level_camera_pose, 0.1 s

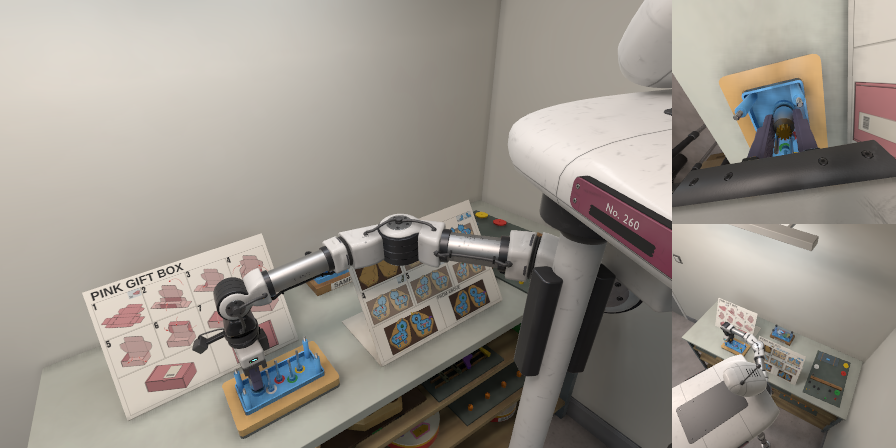R -241 668 573, 0 100 0, -49 1 87, 26. Base. Camera 730, -4 46 89, 100 9 0
R440667393500600500451501587026 B500500500

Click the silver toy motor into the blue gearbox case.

R440668393500600500451500587000
